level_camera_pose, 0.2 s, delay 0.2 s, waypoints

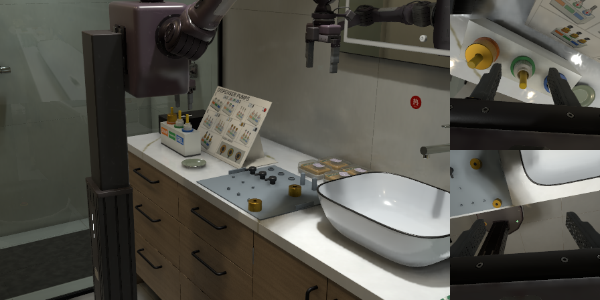R 283 247 1658, 0 100 0, 44 0 -90, 110. L -183 548 2478, 2 100 4, 79 1 -61, 63. Base. Camera 746, 0 29 96, 100 0 0
R571562664500600500544500410110 L454637870502600504579501439063 B500500500

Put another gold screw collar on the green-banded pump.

R571562665500600500544500410110 L474641853506600506571500429063
